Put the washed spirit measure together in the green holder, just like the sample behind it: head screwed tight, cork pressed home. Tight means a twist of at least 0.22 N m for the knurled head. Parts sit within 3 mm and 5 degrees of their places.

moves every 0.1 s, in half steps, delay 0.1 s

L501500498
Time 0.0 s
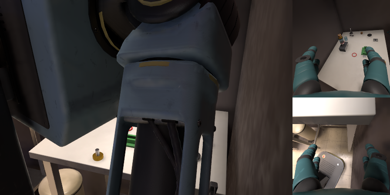C525 R537647363499578563598514484112t519434631i519566631m481566631r481434631e504562275 L425560469590537521510531405112t519566631i519434631m481434631r481566631e375559383

B499502496
R501500498 B497509485
B495518470
L495500502 B493527456
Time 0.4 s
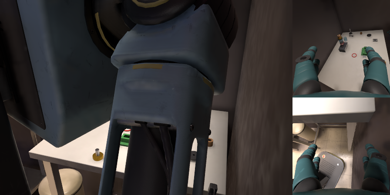C525 R536647362501578563597514481112t519434631i519566631m481566631r481434631e501562275 L428560470591538519507531405112t519566631i519434631m481434631r481566631e374559385

B491533445
B490539436
B490543430
B490544427
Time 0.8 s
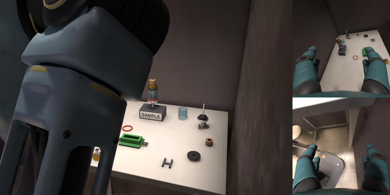C525 R524647354512578562593514465112t519434631i519566631m481566631r481434631e478562274 L436560480593537503490531405112t519566631i519434631m481434631r481566631e370559403

B490543428
B490541432
B491537439
B492530450
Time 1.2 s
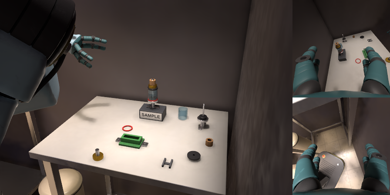C525 R509646348525578558583514446112t519434631i519566631m481566631r481434631e447562279 L449560489591537483471530409112t519566631i519434631m481434631r481566631e369559428

B494523462
B496514476
hold
hold
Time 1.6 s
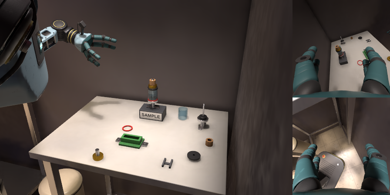C525 R502646346530578555577513438112t519434631i519566631m481566631r481434631e430562285 L456560493589537474462530413112t519566631i519434631m481434631r481566631e371559442

hold
hold
hold
hold
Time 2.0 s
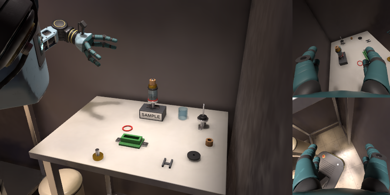C525 R503647346530578555577514438112t519434631i519566631m481566631r481434631e430562285 L457560492589537474462531413112t519566631i519434631m481434631r481566631e371559442

hold
hold
L504500495t500499500i500501500m500501500r500499500
L518506492500498500500t500488500i500512500m500512500r500488500
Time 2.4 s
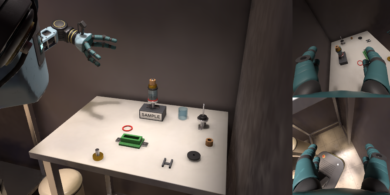C525 R502647346530578555577514438112t519434631i519566631m481566631r481434631e430562285 L457560493589537474462530413112t519566631i519434631m481434631r481566631e371559443

L539512490499494502500i500512500m500512500
L568524482496488505500t500489500i500511500m500511500r500489500
L594532475493482506500t500489500i500511500m500511500r500489500
L614540468493476508500t500489500i500511500m500511500r500489500
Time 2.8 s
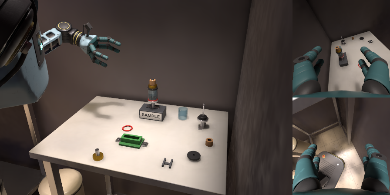C525 R502647346530578555577514438112t519434631i519566631m481566631r481434631e430562285 L464563491590538477465529411091t519553631i519446631m481446631r481554631e372560442

L624542466492472510500t500489500i500511500m500511500r500489500
L626544464489468511500t500491500i500511500m500511500r500489500
L629544463489464511500t500496500i500506500m500506500r500494500
L629544463488462513500t500485498i500523497m500523497r500477497
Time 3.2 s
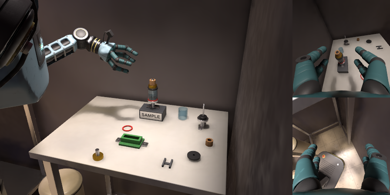C525 R502647346530578555577514438112t519434631i519566631m481566631r481434631e430562285 L484570487590543489478521405065t519540631i519459631m481459631r481541631e378563443

L629544463488462513500t500496499i500505499m500505499r500495499e588540490
L628544465488460513500t500485497i500523495m500523495r500477495
L630542466488460513500t500506501i500492501m500492501r500508501
L630542466488458513500i500491501m500491501r500509501
